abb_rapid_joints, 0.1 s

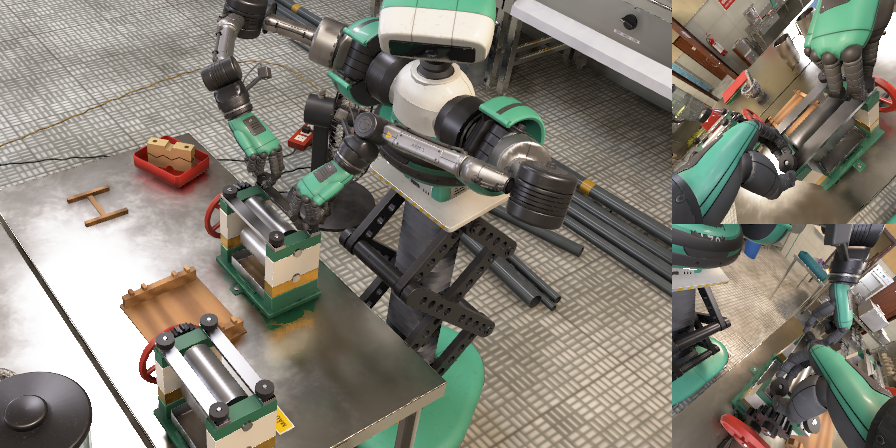R joints 117 54 -99 110 131 -68 -51, 406 -86 197, 0 -1 -100, -21 98 -1, 21, tips 14 29 124, 24 66 126, 6 64 125, -10 43 56, -22 42 51. L joints 130 53 -105 136 77 -71 73, 404 85 196, -1 0 -100, -97 23 1, 21, tips 15 -29 124, 23 -66 125, 6 -64 124, -10 -43 56, -22 -42 51. Torso joints 243. Base. Camera 1174 1072 1183, -50 -60 -62, -80 60 7
T_ROB_R: MoveAbsJ [116.5,53.6,-98.8,109.8,130.8,-68.1,-51.5], vmax, fine, tool0;
T_ROB_R: g_MoveTo 21.0;
T_ROB_R: Set_thumb [14.0,28.9,124.1];
T_ROB_R: Set_index [23.9,65.9,125.5];
T_ROB_R: Set_middle [5.9,64.0,125.3];
T_ROB_R: Set_ring [-10.0,42.6,56.1];
T_ROB_R: Set_little [-21.9,42.3,50.8];
T_ROB_L: MoveAbsJ [130.2,53.3,-105.2,135.7,76.9,-71.5,72.9], vmax, fine, tool0;
T_ROB_L: g_MoveTo 20.6;
T_ROB_L: Set_thumb [15.4,-29.2,123.9];
T_ROB_L: Set_index [23.3,-65.6,125.3];
T_ROB_L: Set_middle [5.9,-64.2,124.4];
T_ROB_L: Set_ring [-10.2,-42.7,55.7];
T_ROB_L: Set_little [-21.8,-41.9,50.7];
Set_torso [242.8];
Set_base [0.0,0.0,0.0];

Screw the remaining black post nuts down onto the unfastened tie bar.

T_ROB_R: MoveAbsJ [124.8,60.0,-104.8,120.4,119.8,-56.4,-22.9], vmax, fine, tool0;
T_ROB_R: g_MoveTo 6.0;
T_ROB_R: Set_thumb [16.9,35.8,122.1];
T_ROB_R: Set_index [22.7,59.6,123.6];
T_ROB_R: Set_middle [6.0,60.7,124.1];
T_ROB_R: Set_ring [-10.4,42.1,56.7];
T_ROB_R: Set_little [-21.4,41.8,51.1];
T_ROB_L: MoveAbsJ [126.7,60.8,-102.7,133.1,87.1,-59.4,38.6], vmax, fine, tool0;
T_ROB_L: g_MoveTo 5.9;
T_ROB_L: Set_thumb [18.1,-50.1,117.0];
T_ROB_L: Set_index [21.7,-53.6,121.4];
T_ROB_L: Set_middle [5.8,-56.4,121.5];
T_ROB_L: Set_ring [-10.3,-43.0,55.3];
T_ROB_L: Set_little [-21.0,-41.1,51.4];
Set_torso [237.4];
Set_base [-0.2,0.0,0.0];
